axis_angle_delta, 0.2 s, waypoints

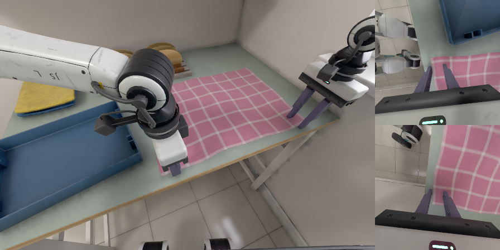R 471 -371 13, 1 4 -100, 94 34 3, 36. L 332 28 14, 4 -5 -100, 94 34 2, 36. Base. Head -2 50. Camera 146 -3 390, 64 -2 -77, -4 -100 0

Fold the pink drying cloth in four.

right position: 0.7 0.3 -0.1; rotation: -0.99 0.06 0.08 0.5; gripper: 1.2
left position: 0.7 0.3 -0.2; rotation: 0.60 0.58 -0.55 0.8; gripper: 1.2
base: 0.0 0.0 0.0
